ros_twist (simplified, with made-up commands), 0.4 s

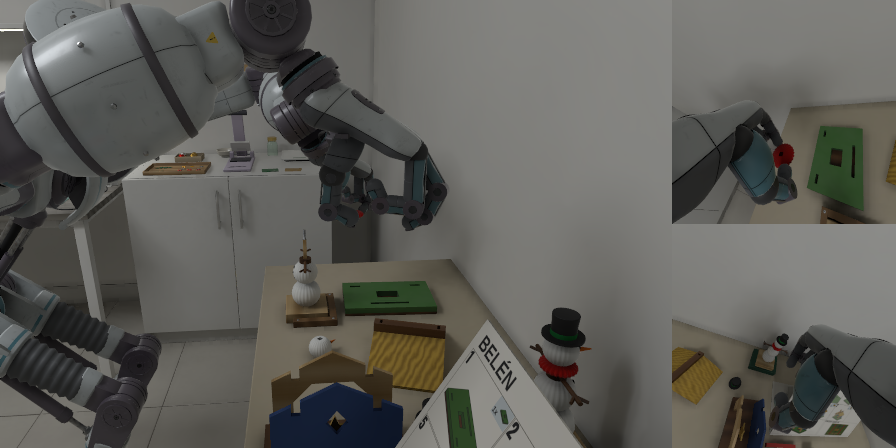R 670 -671 323, 0 0 -100, 94 -34 0, 30, tips 24 23 135, 24 93 136, 8 54 93. L 717 -193 177, 3 -5 -100, -82 -57 0, 21, tips 24 -29 133, 25 -86 135, 9 -54 89. Base. Camera 549 -1213 522, 12 94 -33, 99 -13 -1

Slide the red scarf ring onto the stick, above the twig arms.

right_twist: {linear: {x: 0.000, y: 0.000, z: 0.000}, angular: {x: 0.00, y: 0.00, z: 0.00}}
right_gripper: {position: 0.031}
right_thumb: {thumb_x: 0.000, thumb_y: 0.000, thumb_z: 0.000}
right_index: {index_x: 0.000, index_y: 0.000, index_z: 0.000}
right_middle: {middle_x: 0.000, middle_y: 0.000, middle_z: 0.000}
left_twist: {linear: {x: -0.173, y: -0.133, z: 0.050}, angular: {x: 0.07, y: 0.02, z: -0.20}}
left_gripper: {position: 0.020}
left_thumb: {thumb_x: 0.000, thumb_y: 0.000, thumb_z: 0.000}
left_index: {index_x: 0.000, index_y: 0.000, index_z: 0.000}
left_middle: {middle_x: 0.000, middle_y: 0.000, middle_z: 0.000}
cmd_vel: {linear: {x: 0.000, y: 0.000}, angular: {z: 0.000}}
